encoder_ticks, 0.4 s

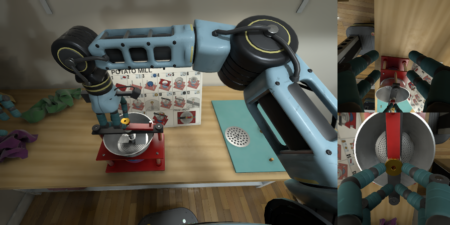R joints 112 -4 -96 78 -68 89 88, 404 104 1080, 2 -3 -100, -99 13 -2, 21, tips 19 -18 131, 19 19 131, -19 9 128, -19 -8 128. L joints 113 82 -90 102 -72 108 24, 405 394 1126, 0 -18 -98, 100 0 0, 45, tips 18 30 131, 19 -31 131, -19 -30 131, -19 30 131. Torso joints 714. Base. Camera 130 -10 1411, 64 -11 -76, -16 -99 0
3324,2003,960,2940,1269,3061,3053,21,19,-18,131,19,19,131,-19,9,128,-19,-8,128,3339,2984,1020,3203,1229,3273,2321,45,18,30,131,19,-31,131,-19,-30,131,-19,30,131,714,0,0,2048

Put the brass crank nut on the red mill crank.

3315,2004,952,2948,1262,3049,3057,6,19,-12,129,19,8,127,-19,10,128,-19,-8,128,3339,2984,1020,3203,1229,3273,2321,45,19,31,131,19,-31,131,-19,-30,131,-19,31,131,714,0,0,2048
